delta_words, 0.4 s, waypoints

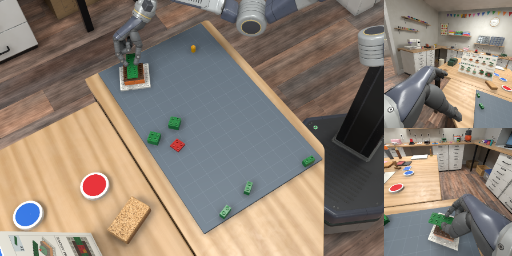R -233 1040 881, 9 81 -58, -99 3 -11, 8, tips 15 29 124, 16 60 125, 7 45 64, -10 42 58, -21 41 52. L 406 839 479, -76 64 -4, 21 30 93, 96, tips 15 12 123, 21 -106 124, 4 -106 125, -13 -107 122, -28 -104 102. Base. Camera 1125, -3 85 52, 100 4 0

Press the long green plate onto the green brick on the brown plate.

R down 5 tipaway 0 close 8t500504499i500497499m500500499r500500499l500500500 B500500500
